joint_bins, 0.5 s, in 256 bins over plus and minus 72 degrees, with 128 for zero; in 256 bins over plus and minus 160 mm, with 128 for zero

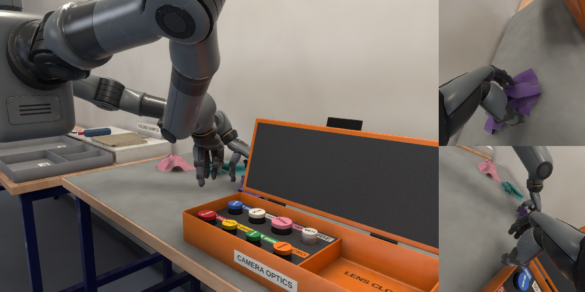R joints 63 100 -103 142 21 -29 66, 425 -208 119, 0 0 -100, 87 50 0, 49, tips 17 14 124, 27 79 125, 6 79 125, -13 40 67. L joints 67 7 -69 47 73 -40 -9, 669 -131 43, 1 -2 -100, -54 84 -2, 71, tips 16 -3 123, 28 -90 125, 6 -90 124, -13 -40 67. Torso joints 736. Camera -159 -885 397, 67 71 -21, 73 -68 0

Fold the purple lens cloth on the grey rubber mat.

128 128 128 128 128 128 128 129 128 128 128 128 128 128 128 128 128 128 128 128 130 125 130 123 133 126 119 189 128 128 128 128 128 128 128 128 128 128 128 128 128
